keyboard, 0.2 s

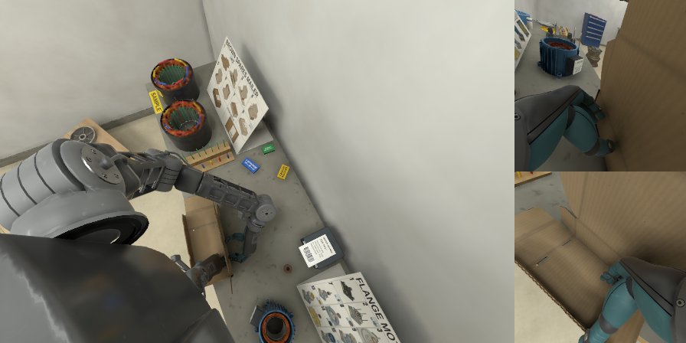R -196 888 -29, -41 91 -9, 79 40 47, 96, tips 17 -13 122, 21 104 125, 3 107 125, -13 107 122. L -101 873 29, -75 65 -13, -28 -13 95, 42, tips 19 -18 125, 21 -75 126, 4 -75 125, -12 -76 122. Base. Head 55 69. Camera 930, 0 93 36, 100 0 0

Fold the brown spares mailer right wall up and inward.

L> d10 f3 s29 k1 j3 thumb -2 1 -1
